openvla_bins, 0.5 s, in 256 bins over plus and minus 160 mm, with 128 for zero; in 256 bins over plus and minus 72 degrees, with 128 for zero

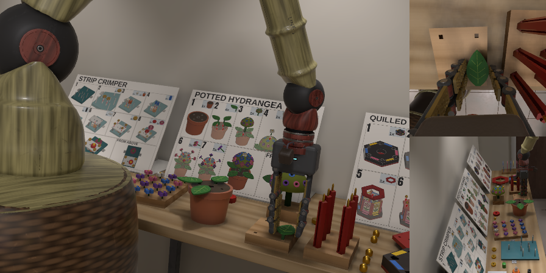R 176 188 1006, -9 98 19, 91 16 -37, 39. Base. Camera 412, 8 -98 -19

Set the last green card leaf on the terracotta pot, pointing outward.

129 117 127 128 129 128 76 128 128 128
